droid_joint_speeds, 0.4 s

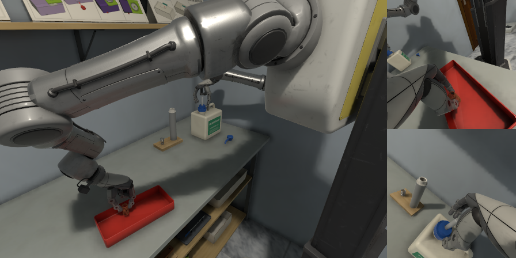R joints 41 28 -36 83 34 -65 20, 760 -171 232, 0 0 -100, 93 36 0, 58, tips 13 14 134, 26 88 135, 7 88 135, -11 44 71. L joints 31 71 -70 89 122 -51 -96, 406 434 55, -10 1 -99, 7 100 0, 7, tips 16 -34 134, 17 -66 136, 7 -48 68, -11 -46 61. Torso joints 915. Base. Camera -183 546 629, 74 -51 -44, -57 -82 0

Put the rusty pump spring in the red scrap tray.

[-0.05, -0.07, -0.04, -0.15, -0.07, 0.15, -0.02, 0.44, -0.001, 0.003, 0.000, 0.000, -0.003, 0.000, 0.000, -0.003, 0.000, 0.000, 0.000, 0.000, -0.03, -0.07, 0.01, -0.10, -0.01, -0.01, -0.04, 1.00, 0.000, 0.022, 0.006, -0.004, -0.026, 0.007, 0.000, 0.000, 0.000, 0.000, 0.000, 0.000, 0.000, 0.000, 0.000, 0.000]
